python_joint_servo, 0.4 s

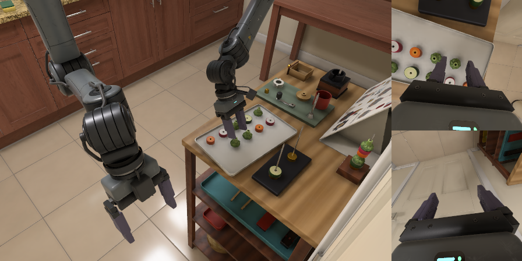R joints -4 -3 8 115 16 -91 -25, 456 -309 233, 34 0 -94, 0 100 0, 94. L joints 25 41 -89 107 -2 -66 -89, 324 134 74, 42 1 -91, 1 -100 -1, 47. Torso joints 770. Base. Camera 725 -443 760, -51 49 -71, 69 72 0
right.servo_j([-0.068, -0.058, 0.147, 2.010, 0.282, -1.597, -0.440])
right.gripper.move(0.094)
left.servo_j([0.433, 0.724, -1.549, 1.864, -0.026, -1.152, -1.553])
left.gripper.move(0.047)
torso.move(0.770)
base.move(0.000, 0.000, 0.000)

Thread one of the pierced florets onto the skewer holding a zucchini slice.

left.servo_j([0.436, 0.711, -1.561, 1.835, -0.015, -1.136, -1.555])
